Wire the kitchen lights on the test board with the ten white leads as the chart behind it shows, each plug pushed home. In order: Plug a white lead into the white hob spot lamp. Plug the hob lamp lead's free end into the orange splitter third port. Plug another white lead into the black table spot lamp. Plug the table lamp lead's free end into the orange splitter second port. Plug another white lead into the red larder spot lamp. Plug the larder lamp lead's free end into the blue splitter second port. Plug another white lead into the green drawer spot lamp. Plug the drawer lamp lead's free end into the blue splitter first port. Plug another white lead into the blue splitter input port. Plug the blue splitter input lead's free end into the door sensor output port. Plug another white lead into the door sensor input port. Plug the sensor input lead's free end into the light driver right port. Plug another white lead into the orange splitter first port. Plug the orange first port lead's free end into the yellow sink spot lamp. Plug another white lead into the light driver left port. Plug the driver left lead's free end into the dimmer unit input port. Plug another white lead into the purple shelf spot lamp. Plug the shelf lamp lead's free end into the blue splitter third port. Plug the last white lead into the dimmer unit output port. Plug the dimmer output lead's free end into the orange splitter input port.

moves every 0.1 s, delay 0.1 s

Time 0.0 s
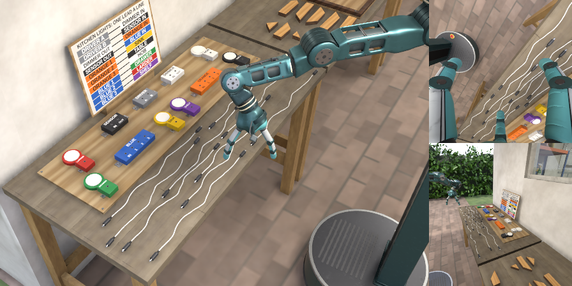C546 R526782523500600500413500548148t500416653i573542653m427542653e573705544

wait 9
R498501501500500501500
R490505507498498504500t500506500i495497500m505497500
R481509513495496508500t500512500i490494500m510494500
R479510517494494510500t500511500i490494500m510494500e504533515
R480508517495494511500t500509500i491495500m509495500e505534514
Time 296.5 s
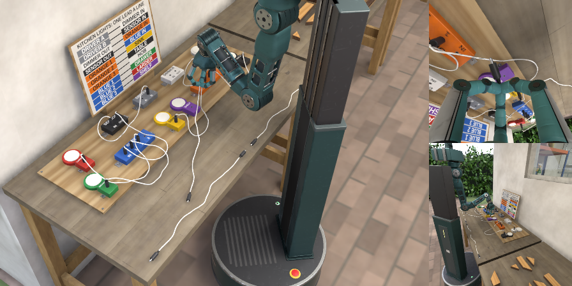C546 R483808629481597484486481403000t500494636i506503637m492504638e534778581

R441495494496502506500t500515487i479488478m522487478
R442496493496503506500t500517485i476486474m524486474
R441496493496503506500t500519483i474485470m526485470
R441496493496503506500t500521480i472484466m528484466
R441496493496502506500t500523477i470483461m530483461
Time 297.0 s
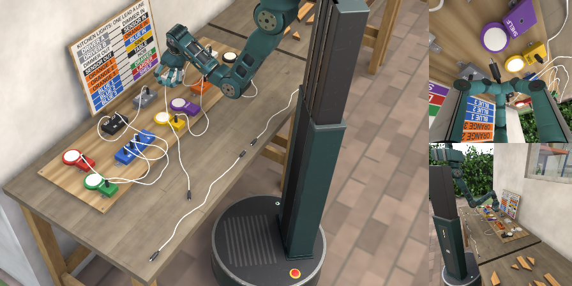C546 R450805626470593477484472405000t500494636i506503637m493504637e515772590

R441497493496502506500
R442500494496503506500
R450511497496503506500m530483462
R461522501497502506500
R479524504498502504500
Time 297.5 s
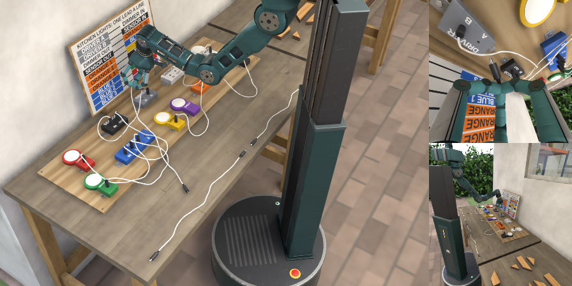C546 R418806623460587471484462409000t500494636i506503637m493504637e497761595

R494519505499502503500
R502510503
R503503501t500521481i473484467m527484467
Rt500518484i476486473m524486473
R500501500t500515488i479488479m521488479
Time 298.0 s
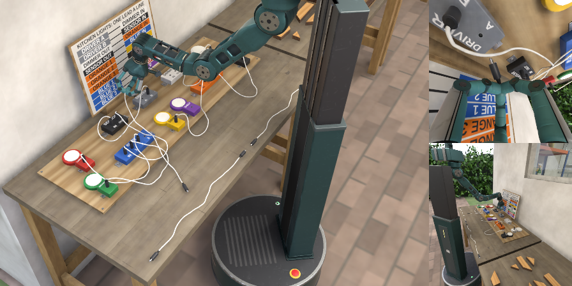C546 R413814624456584470483459410000t500494636i506503637m493504637e495759596

Rt500512491i483490484m517490484
hold
hold
R504502503499500501500
R508505506
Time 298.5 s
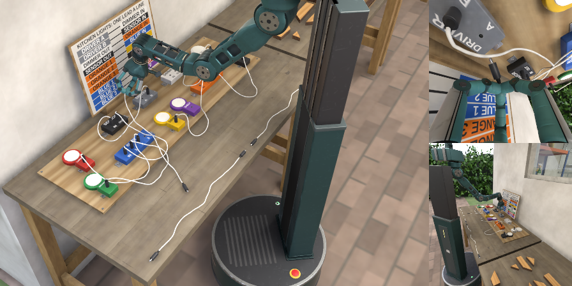C546 R413814624456585470483460410000t500494636i506503638m493504638e495759596

R510507508499500502500
R510507508499500502500
R510507508499500502500
R509506507499500502500
R503506503499500501500
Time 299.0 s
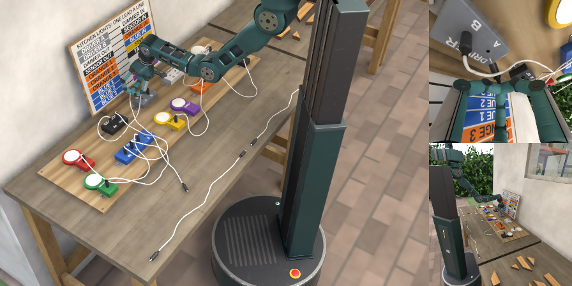C546 R418818628453582468485457411000t500494636i506503638m493504638e500762597

R497506500
R495505499
R495504498
R498503499501500498500
R501501500502500497500
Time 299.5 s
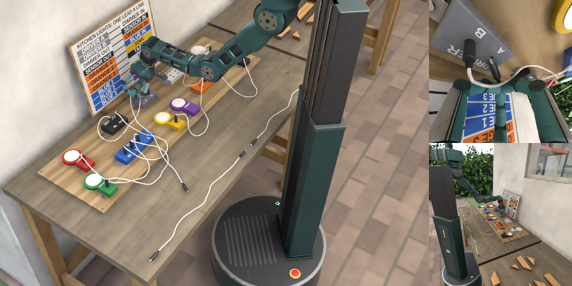C546 R417820628452582468485456411000t500494636i506503638m493504638e499761598

hold
hold
hold
Rt500514488i480489480m520488480
Rt500516486i477487476m523487476
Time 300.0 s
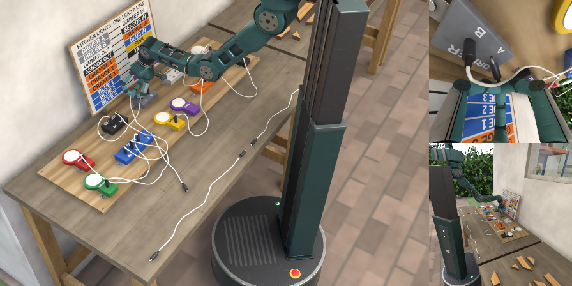C546 R417821628455584469484458410000t500494636i506503637m493504638e498761598

R501501500501500499500t500519483i474485471m526485471
R503500501503500496500t500521480i472484466m528484466
R505500502505500492500t500523477i470483461m530483461
R505500503506500490500
R505500504507500489500
R506501504507500489500
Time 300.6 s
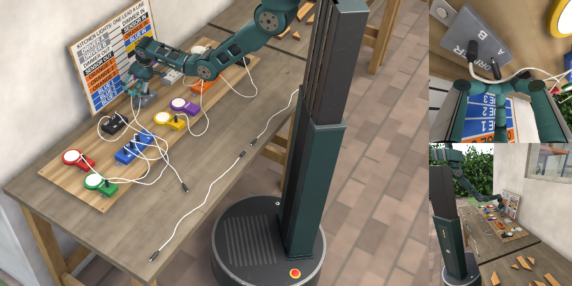C546 R418820629463589475481466408000t500494636i506503637m493504637e495759597

R506502504507500488500
R506503504508500488500
R507503503508500488500
R508504503507500488500
R508506504507500488500m530483462
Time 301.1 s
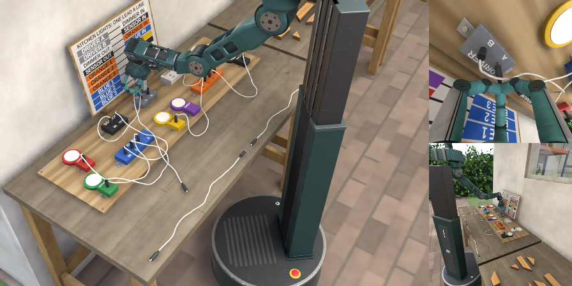C546 R421819631482598488475484404000t500494636i505503637m493504637e487753595

R507507504508500488500
R507508503506500489500
R505507501503500494500i471483463
R503506500501500498500
hold
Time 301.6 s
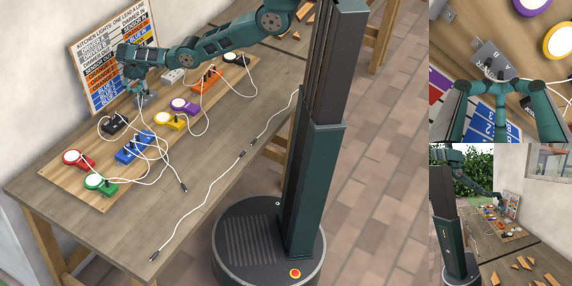C546 R424820633499600500474500403000t500495636i505503636m493504637e480745595

hold
hold
R503506499
R504507499
R503510499
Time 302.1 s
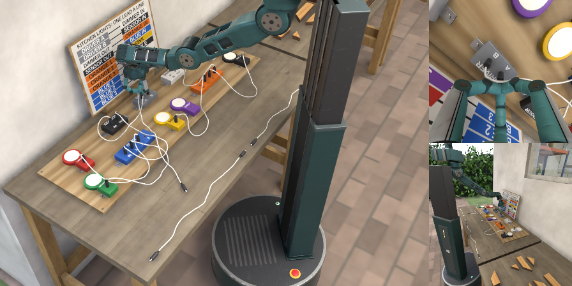C546 R425820633499600500474500403000t500495636i505503636m493504637e480746594

R502513499
R502517499
R503521499
R504521499m529483464
hold
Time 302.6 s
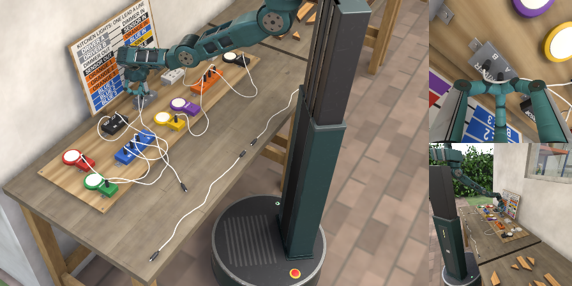C546 R424822633499600501474501403000t500495635i505503636m493504636e478743595

Rt500522479i471483465
hold
R503514499m529483465
R502507499t500514486i478488477m522487476
R500500500t500498496i496498493m505497492
R499501500t500487501i510506500m491505500
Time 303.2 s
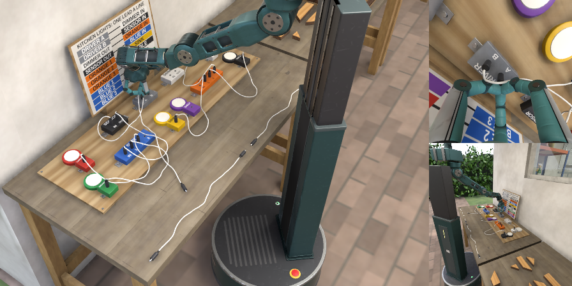C546 R424822633499600501474501403000t500495635i505503635m493504636e478743595

R500502500t500484502i513508502m489507501
Rt500484504i513508504m486508503
R500499500t500494502m492504502
R498489499i502501501m498501501
R497481494t500502500
